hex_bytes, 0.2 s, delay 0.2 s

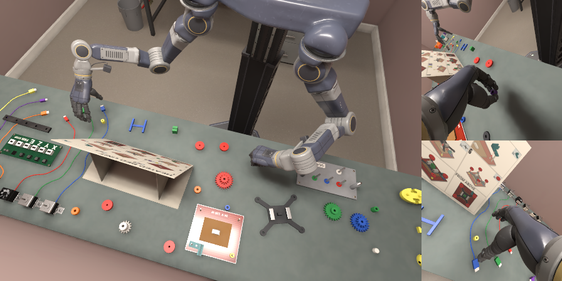R -468 806 573, 0 100 0, -24 0 -97, 96, tips 15 -12 123, 21 106 124, 4 106 125, -13 107 122, -28 104 102. L 227 843 354, 0 100 -1, 79 0 -62, 8, tips 14 -33 124, 24 -54 126, 6 -58 125, -10 -40 62, -21 -39 56. Base. Camera 921, 3 88 47, 100 -3 0

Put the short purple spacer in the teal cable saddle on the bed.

8008048028008008000008008008008008008008008008008008008008008008005AA7827E27F6806645FFF8008008008008008008008008008018007F17F88017F0800800800
